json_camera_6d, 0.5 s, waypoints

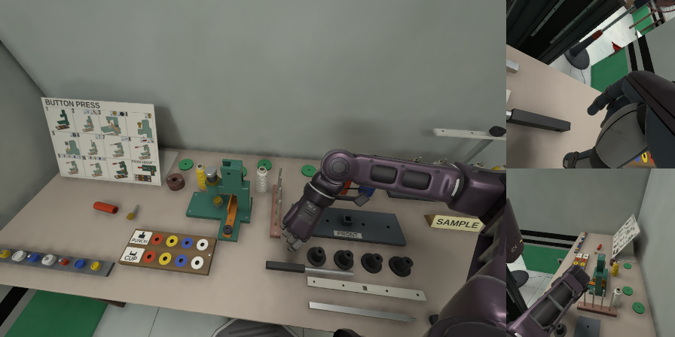R 102 163 483, -12 59 80, -55 63 -55, 31, tips 13 9 105, 13 69 106, 5 36 62, -8 33 56, -18 33 50. Base. Camera 602, 0 -67 -74
{"arm": {"position": [0.102, 0.163, 0.483], "rotation": [0.824, 0.510, -0.248, -0.553, 0.626, -0.549], "gripper": 0.031, "thumb": [0.013, 0.009, 0.105], "index": [0.013, 0.069, 0.106], "middle": [0.005, 0.036, 0.062], "ring": [-0.008, 0.033, 0.056], "little": [-0.018, 0.033, 0.050]}, "base": [0.000, 0.000, 0.000]}

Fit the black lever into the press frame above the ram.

{"arm": {"position": [0.127, 0.205, 0.483], "rotation": [0.979, 0.196, -0.053, -0.182, 0.734, -0.654], "gripper": 0.031, "thumb": [0.013, 0.009, 0.105], "index": [0.013, 0.070, 0.106], "middle": [0.005, 0.036, 0.062], "ring": [-0.008, 0.033, 0.056], "little": [-0.018, 0.033, 0.050]}, "base": [0.000, 0.000, 0.000]}
